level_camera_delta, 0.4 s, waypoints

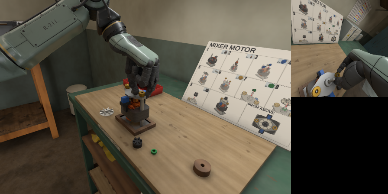R -7 192 445, 0 100 0, 93 0 -36, 8, tips 20 37 149, 21 75 150, 8 54 75, -13 51 67. Camera 350, 1 43 90, 100 -2 0

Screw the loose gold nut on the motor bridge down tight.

R500500499500435500506t500496500i500503500m500500503r500499502
